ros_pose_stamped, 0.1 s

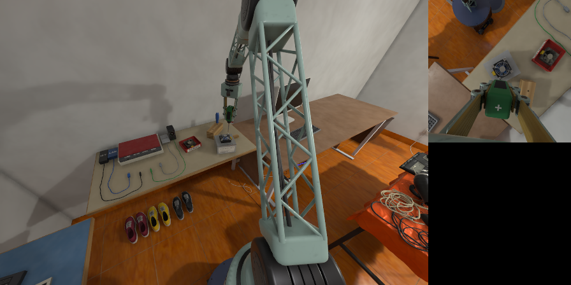R 831 -355 269, 0 0 -100, 82 57 0, 41. Camera 56 171 796, 68 -35 -64, -46 -89 0
pose: {position: {x: 0.8313, y: -0.3548, z: 0.2695}, orientation: {x: -0.463, y: -0.886, z: 0.000, w: 0.000}}
gripper: {position: 0.0413}

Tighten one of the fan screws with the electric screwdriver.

pose: {position: {x: 0.8316, y: -0.3544, z: 0.2701}, orientation: {x: -0.463, y: -0.886, z: 0.000, w: 0.000}}
gripper: {position: 0.0316}
